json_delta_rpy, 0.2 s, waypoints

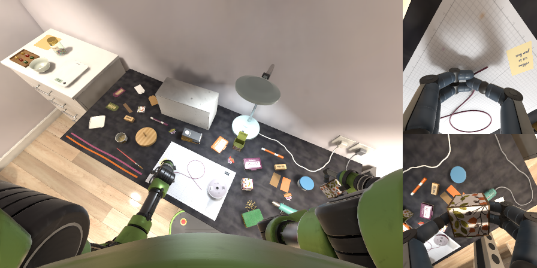R 244 -526 267, 2 -3 -100, -89 -46 0, 50, tips 0 -34 133, 12 34 134, -12 34 134. L 370 169 9, 1 -1 -100, 99 14 0, 0, tips 0 3 128, 12 -2 131, -12 -2 131. Base. Head 0 62. Camera 96 -1 1015, 47 0 -88, 0 -100 0

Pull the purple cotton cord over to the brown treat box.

{"right": {"position": {"x": -0.2, "y": 0.0, "z": 0.2}, "grip": 0.28, "thumb": {"thumb_x": 0.0, "thumb_y": 3.0, "thumb_z": -0.8}, "index": {"index_x": 0.0, "index_y": -3.2, "index_z": -0.5}, "middle": {"middle_x": 0.0, "middle_y": -3.2, "middle_z": -0.6}}, "left": {"position": {"x": 0.5, "y": 0.4, "z": -0.3}, "rotation": {"roll": 0.3, "pitch": -0.3, "yaw": 0.0}, "thumb": {"thumb_x": 0.0, "thumb_y": -8.2, "thumb_z": -5.7}, "index": {"index_x": 0.0, "index_y": 7.6, "index_z": -4.0}, "middle": {"middle_x": 0.0, "middle_y": 7.4, "middle_z": -4.4}}}
